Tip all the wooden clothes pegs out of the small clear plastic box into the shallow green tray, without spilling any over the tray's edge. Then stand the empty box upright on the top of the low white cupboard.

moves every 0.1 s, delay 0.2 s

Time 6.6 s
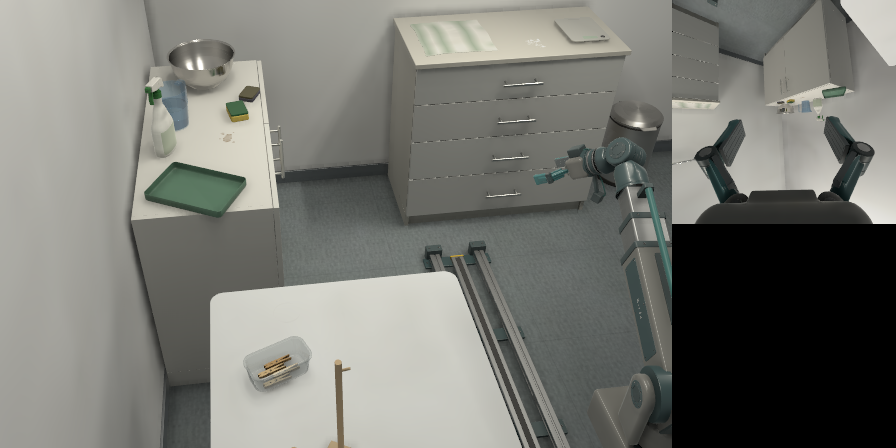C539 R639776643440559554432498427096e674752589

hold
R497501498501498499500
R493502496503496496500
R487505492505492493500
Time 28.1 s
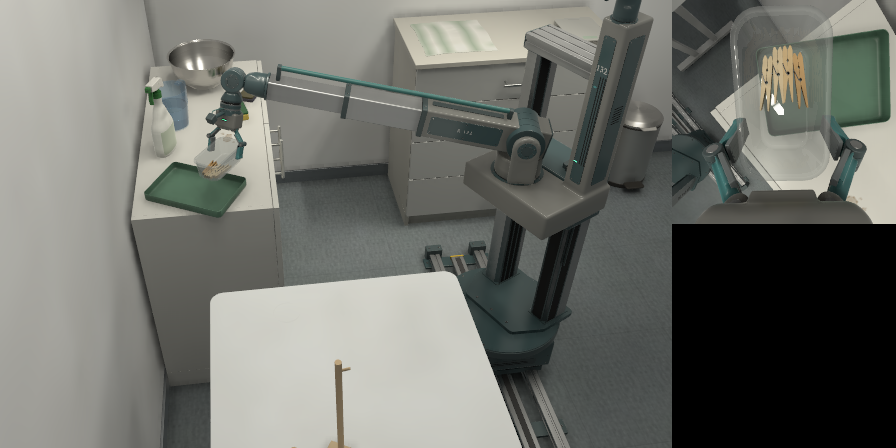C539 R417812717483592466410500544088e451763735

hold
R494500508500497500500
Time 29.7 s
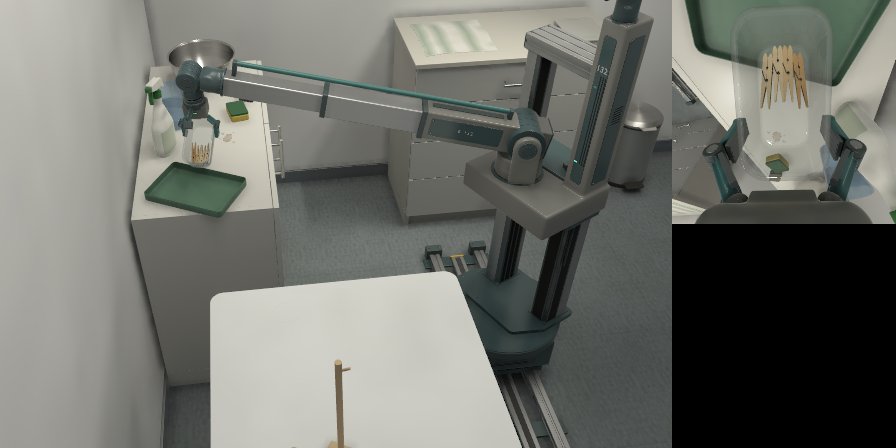C539 R393810743501596527400500503088e418759728

R494501495523496500500
R496501491523497501500
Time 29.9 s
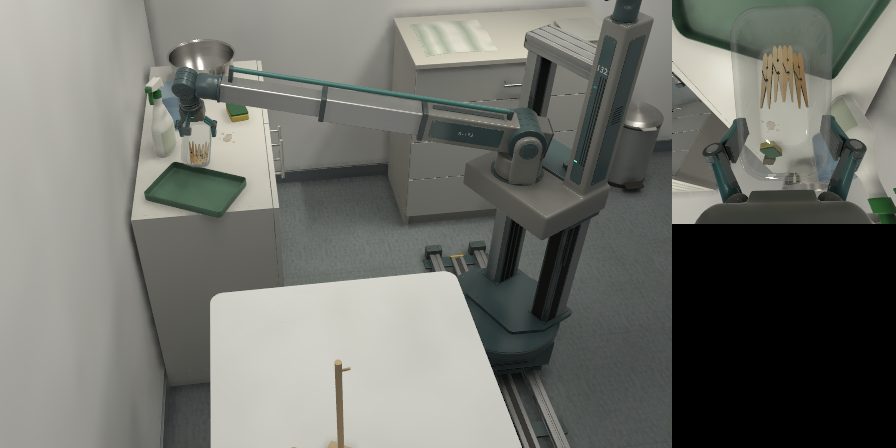C539 R392810743500591540400500500088e417761722

R498501488523498501500
R499502485523499501500
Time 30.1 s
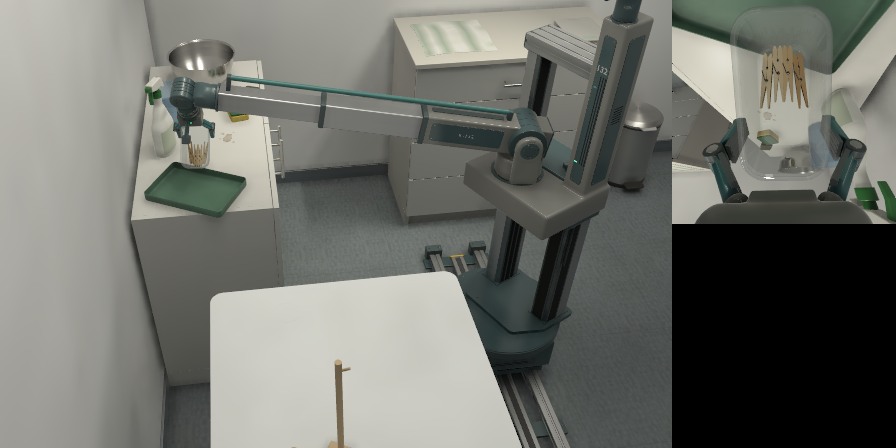C539 R391811741499585553400500498088e416765714

R500503483523500501500
R500503483523500501500
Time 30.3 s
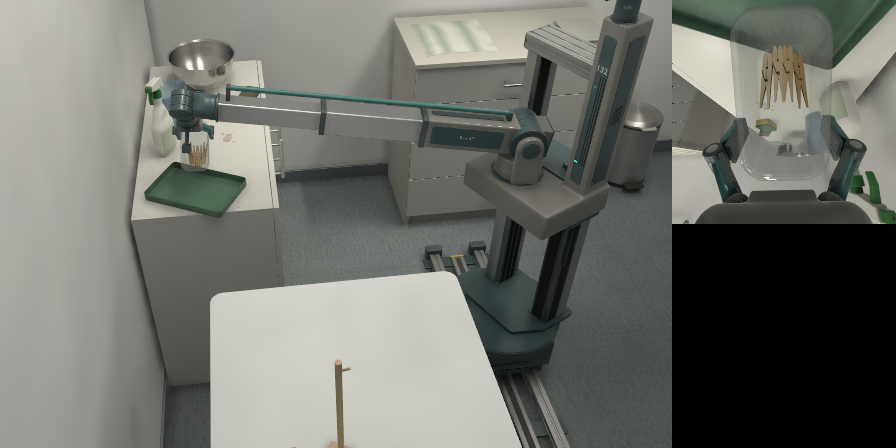C539 R391811739498578562400500497088e416769705

R501501482522500501500
R501502483520500500500
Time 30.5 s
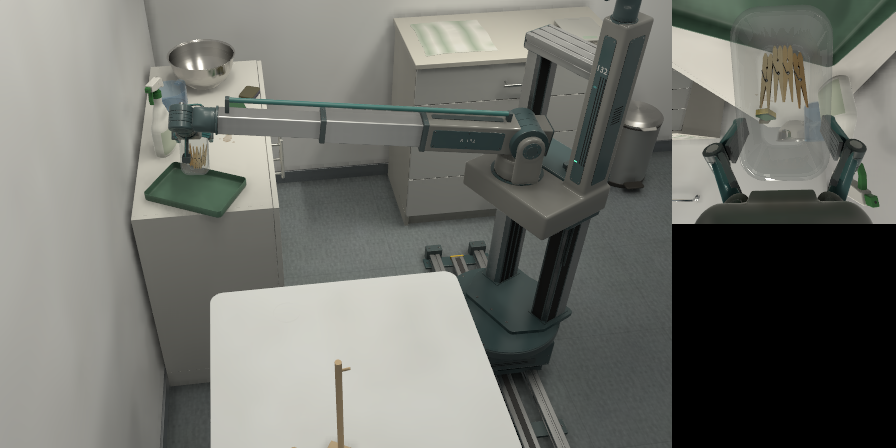C539 R391812736498566575400500497088e417775697

R501501484517500501500
R501502487515500500500
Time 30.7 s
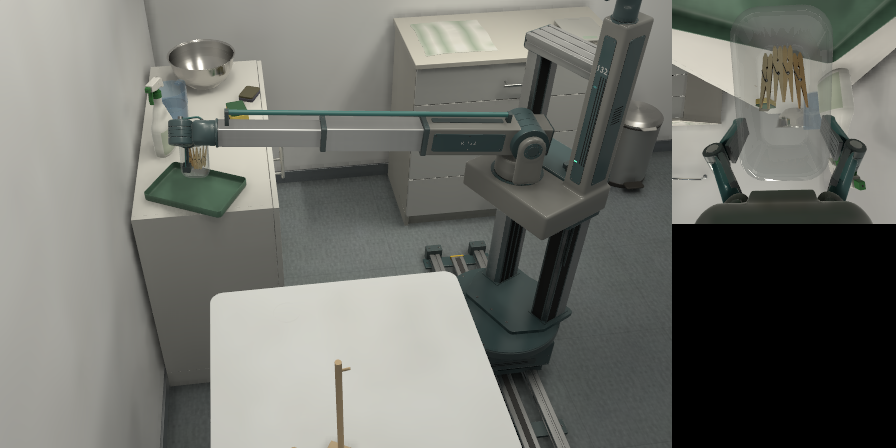C539 R391812733498558581400500497088e417780690

R500502489513500500500
R500501490511500500500
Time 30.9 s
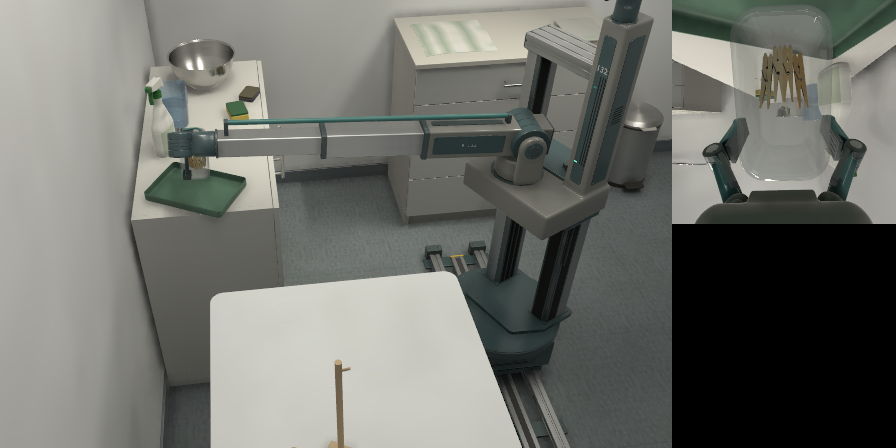C539 R391812731498550587400500497088e417785685

R500500490510500501500
R501500491509500501500
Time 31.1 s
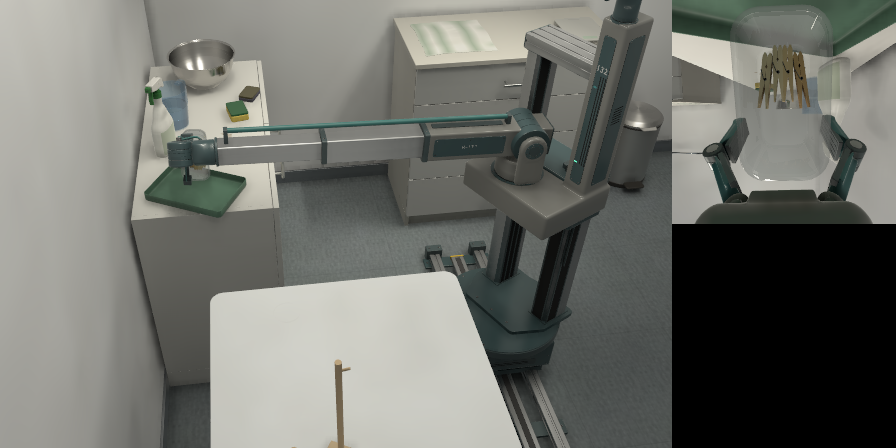C539 R391812729498543590400500497088e417788681

R500500492509500500500
R500500492509500500500
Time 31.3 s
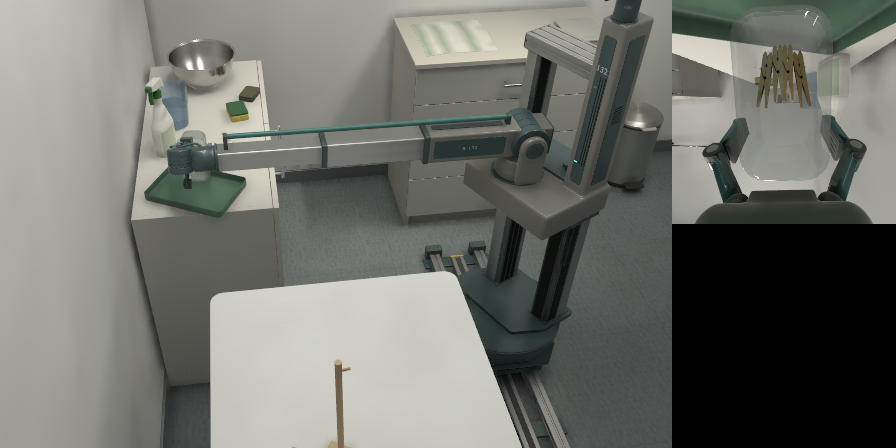C539 R391812727497536593400500497088e417791679

R500499492509500500500
R501500491509500501500
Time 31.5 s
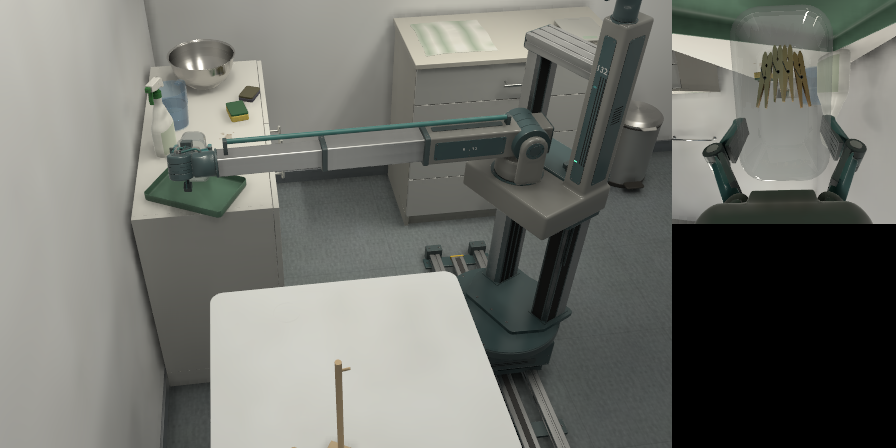C539 R391812726497533595400500497088e417794676

R501500491509500501500
R501500491509500500500
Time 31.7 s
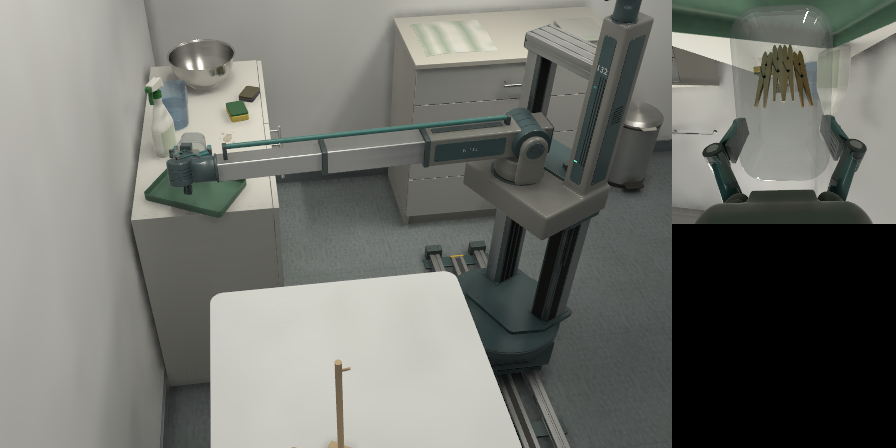C539 R391812724497527596400500497088e417797674

R500499491510500500500
R500499489512500500500
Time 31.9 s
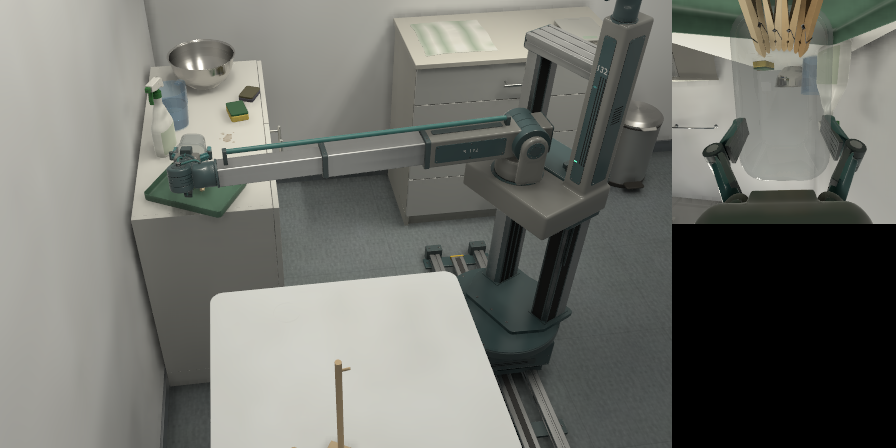C539 R391812722497522598400500497088e417800672

R500500486514500501500
R501502485516500501500
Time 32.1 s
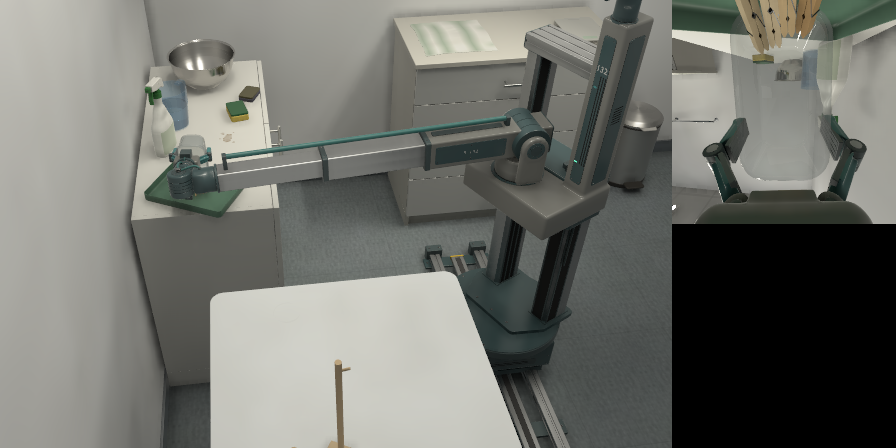C539 R391812720497512599400500497088e417803670

R501502487517500501500
R500500494517500500500
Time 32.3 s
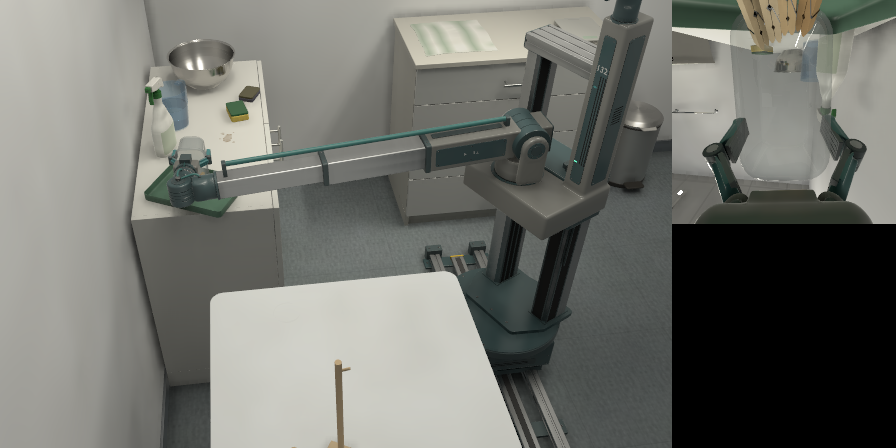C539 R391812718497505600400500497088e417808667

R500497502515500500500
R500489512
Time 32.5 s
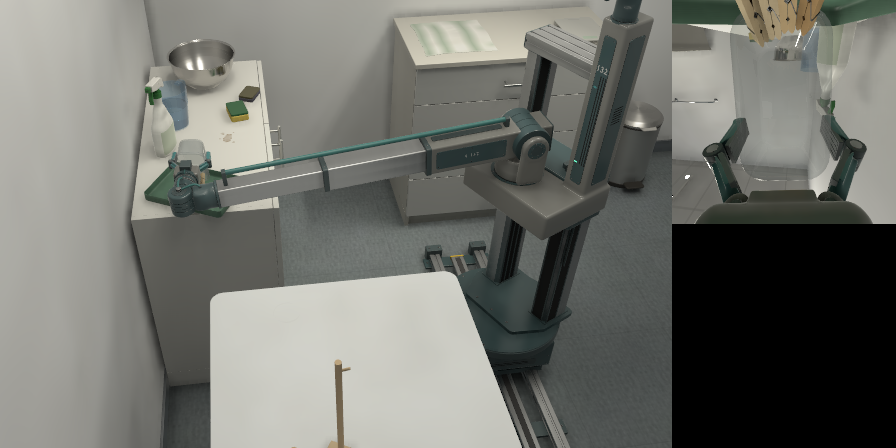C539 R391813716497494600400500497088e417814665

R500482519502500500500
R499476521495500500500
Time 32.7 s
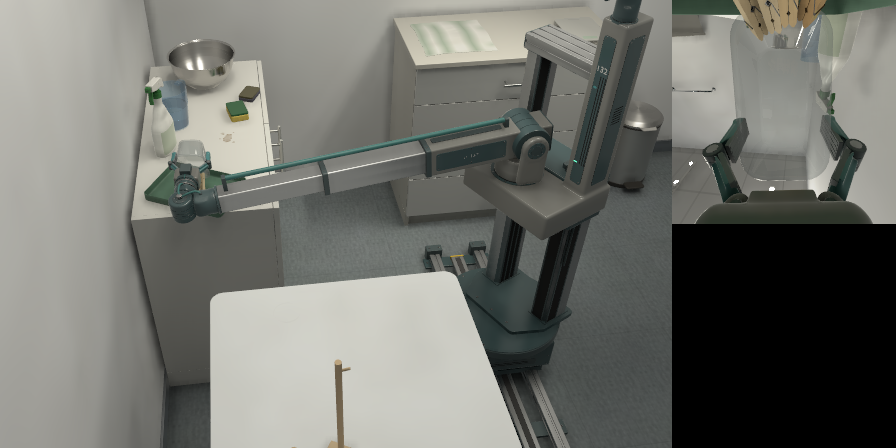C539 R391811719497487599400500497088e417816667

R499474519492500500500
R500477514492500500500
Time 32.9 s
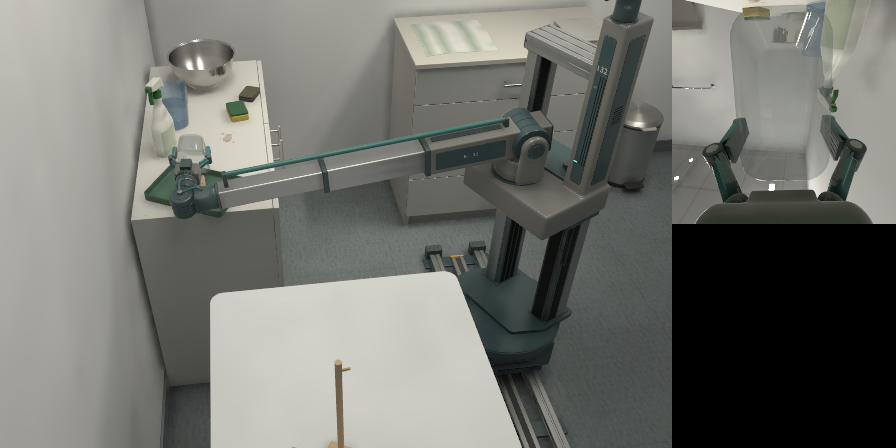C539 R391807722497489599400500497088e417812670

R500483509494500500500
R500490505
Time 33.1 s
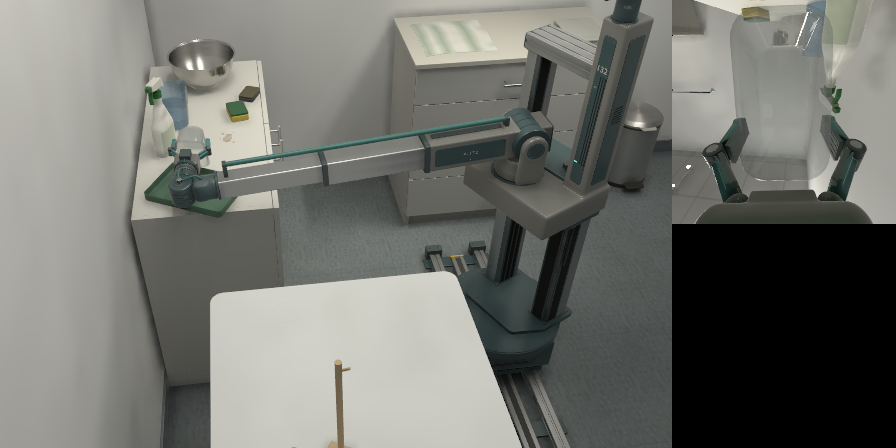C539 R391803724497494600400500497088e417805673

R500495502
hold
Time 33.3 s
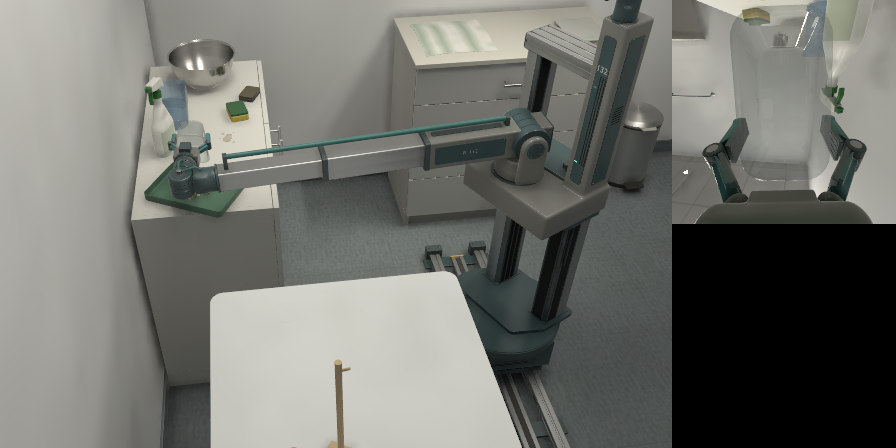C539 R391800726497497600400500497088e417801673

hold
hold
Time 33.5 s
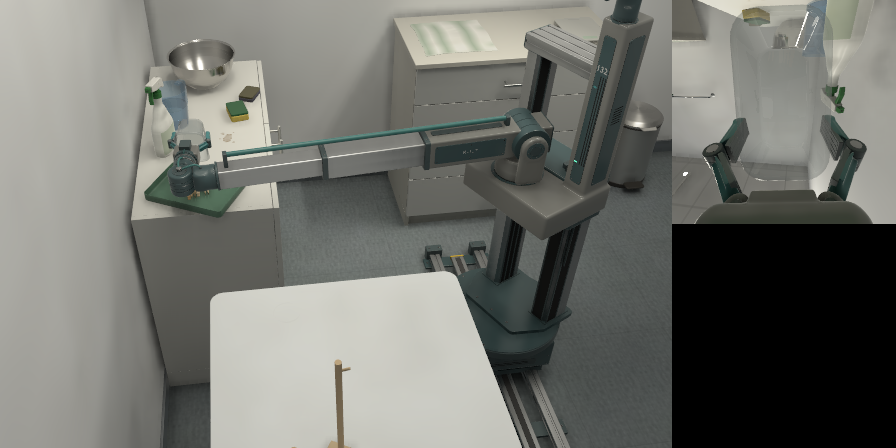C539 R391800726497497600400500497088e417801674

R500500500496500500500
R500499501492500500500
R501498504487500499500
